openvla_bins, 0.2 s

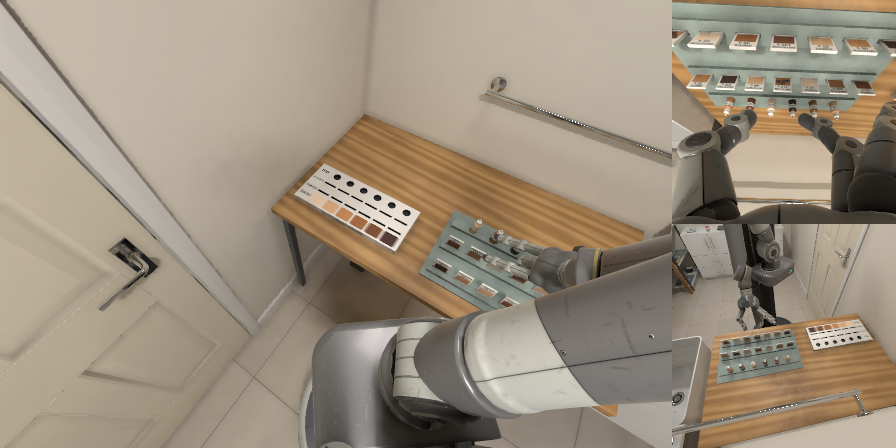R 512 124 752, 28 15 95, -82 -48 31, 56, tips 0 -50 176, 30 124 158, 0 30 178, -30 123 158. Base. Camera 894, 0 -55 -84

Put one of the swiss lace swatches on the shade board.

128 128 128 128 128 128 59 128 134 128 128 128 128 128 122 128 128 128 128 128 128 128
